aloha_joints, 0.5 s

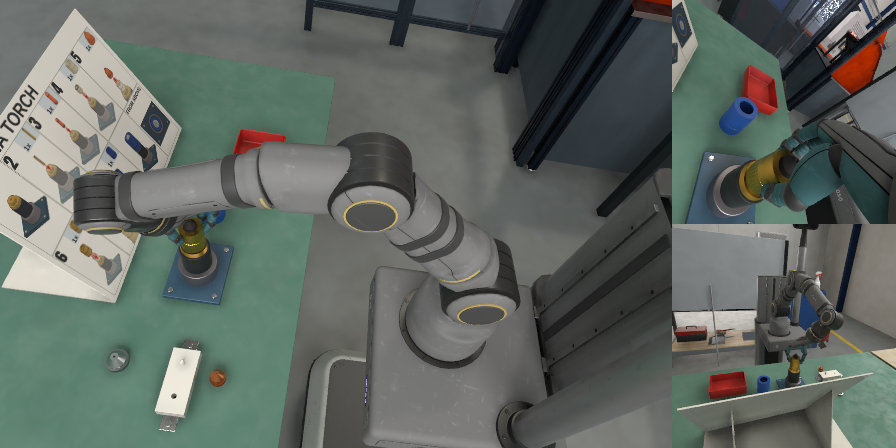R joints -3 37 0 75 -27 93 135, 490 -70 137, 0 0 -100, -61 -79 0, 31, tips 12 17 104, 19 61 105, 3 61 105. Torso joints 566. Base. Camera 303 345 815, -5 -57 -82, -99 -9 12
[-0.048, 0.652, -0.006, 1.317, -0.478, 1.619, 2.356, 0.38, 0.012, 0.017, 0.104, 0.019, 0.061, 0.105, 0.003, 0.061, 0.105, 0.566, 0.000, 0.000, 0.000]

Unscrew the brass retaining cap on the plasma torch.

[-0.056, 0.461, 0.032, 1.615, -0.668, 1.312, 2.069, 0.20, 0.012, 0.041, 0.097, 0.017, 0.046, 0.101, 0.004, 0.052, 0.102, 0.566, 0.000, 0.000, 0.000]
